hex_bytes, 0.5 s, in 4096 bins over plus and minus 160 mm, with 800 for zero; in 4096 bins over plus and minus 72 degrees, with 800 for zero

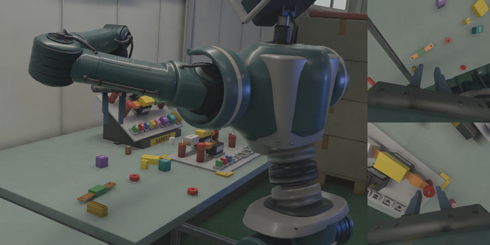R 148 403 1631, 1 100 0, -30 1 95, 37. L -164 279 1124, 0 100 -1, 96 0 29, 28. Base. Camera 480, 2 24 97, 100 -7 0

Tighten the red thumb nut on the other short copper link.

801805805800805190AAA800800800800800800BF4800800800
